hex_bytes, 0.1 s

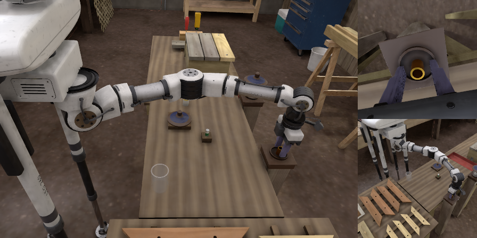R 409 650 647, 0 100 0, 3 0 -100, 40. Base. Camera 720, 3 63 78, 100 -5 0

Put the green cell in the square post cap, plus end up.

7A57D37717FF8027CAA21800800800
